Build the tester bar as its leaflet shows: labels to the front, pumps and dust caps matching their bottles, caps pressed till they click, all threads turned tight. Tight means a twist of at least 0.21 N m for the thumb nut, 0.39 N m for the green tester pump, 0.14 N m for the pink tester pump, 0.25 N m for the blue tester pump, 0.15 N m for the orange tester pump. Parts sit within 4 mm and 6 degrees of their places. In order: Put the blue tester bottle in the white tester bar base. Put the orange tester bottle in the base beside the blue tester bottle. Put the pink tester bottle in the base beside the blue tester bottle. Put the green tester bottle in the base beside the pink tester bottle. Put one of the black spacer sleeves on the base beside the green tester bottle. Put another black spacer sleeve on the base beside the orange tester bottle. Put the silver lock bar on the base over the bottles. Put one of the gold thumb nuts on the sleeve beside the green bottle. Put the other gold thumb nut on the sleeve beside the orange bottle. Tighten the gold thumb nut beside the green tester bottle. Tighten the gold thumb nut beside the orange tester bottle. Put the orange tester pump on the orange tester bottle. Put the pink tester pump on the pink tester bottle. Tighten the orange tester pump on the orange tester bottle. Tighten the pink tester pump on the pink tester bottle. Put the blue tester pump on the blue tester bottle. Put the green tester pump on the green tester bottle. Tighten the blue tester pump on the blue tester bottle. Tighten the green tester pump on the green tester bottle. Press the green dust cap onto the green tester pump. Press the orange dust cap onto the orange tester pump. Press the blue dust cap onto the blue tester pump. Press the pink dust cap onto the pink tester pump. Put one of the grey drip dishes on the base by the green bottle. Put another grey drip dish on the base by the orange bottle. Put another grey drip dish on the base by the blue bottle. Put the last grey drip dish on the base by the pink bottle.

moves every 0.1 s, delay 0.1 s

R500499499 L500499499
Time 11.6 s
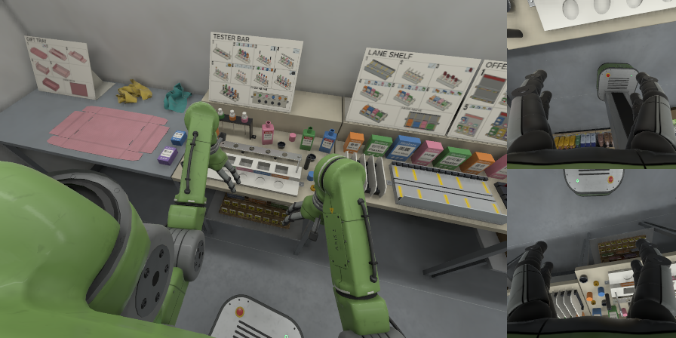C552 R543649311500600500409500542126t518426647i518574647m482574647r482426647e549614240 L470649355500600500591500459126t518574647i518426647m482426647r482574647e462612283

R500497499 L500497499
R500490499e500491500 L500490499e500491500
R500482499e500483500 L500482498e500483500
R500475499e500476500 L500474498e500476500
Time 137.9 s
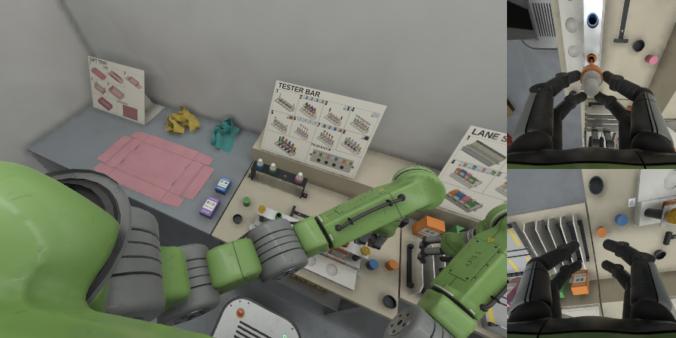C552 R634666292500600501416500554034t518475647i518525647m482524647r482476647e575624245 L582656308500600500542500591028t519522647i518477647m482486645r482513645e511607283

L498540499
L498539499
L498531499t500494498i500508497m500501499r500499499
L499518500t500493498i500510497m500502499r500498499
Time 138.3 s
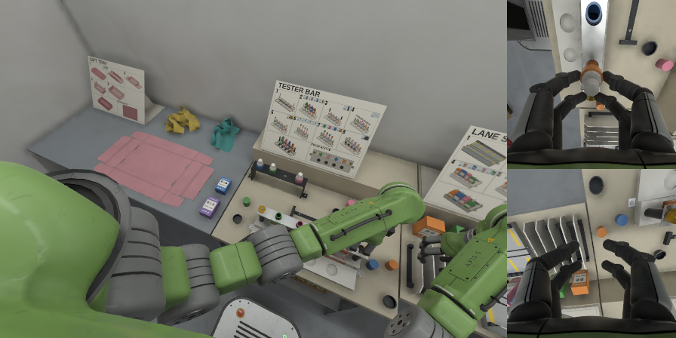C552 R634666292500600501416500554034t518475647i518525647m482524647r482476647e575624245 L582672308500600500542500591028t519522647i518477647m482485645r482513645e510614282

Li500511497m500503499r500497499
L499501499t500495498i500507498m500499500r500501500
L498499499t500495499m500498501r500502501
hold
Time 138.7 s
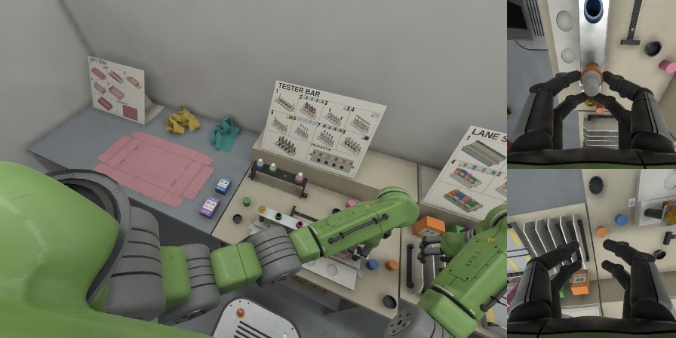C552 R634666292500600501416500554034t518475647i518525647m482524647r482476647e575624245 L582675308500600500542500591028t519522647i518478647m482487644r482511644e509616282

L499500500
L499503499
L498504499
L498505499
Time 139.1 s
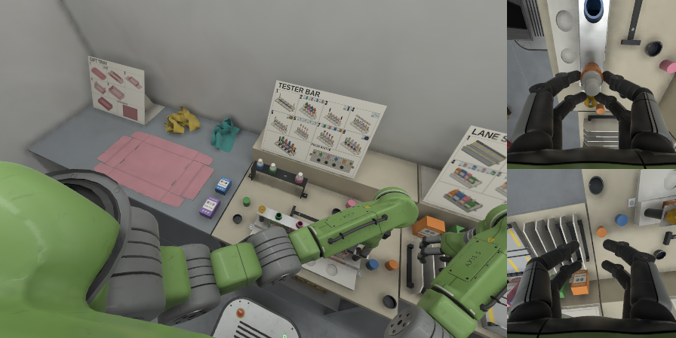C552 R634666292500600501416500554034t518475647i518525647m482524647r482476647e575624245 L582676308500600500542500591028t519522647i518477647m482485645r482513645e509616282

L498504500
hold
L498499500t500494498i500508498m500501499r500499499
hold
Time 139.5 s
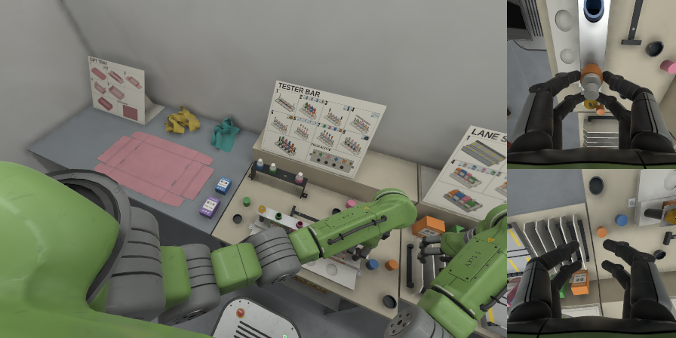C552 R634666292500600501416500554034t518475647i518525647m482524647r482476647e575624245 L582677308500600500542500591028t519522647i518477646m482485645r482513645e509617282

hold
hold
hold
hold
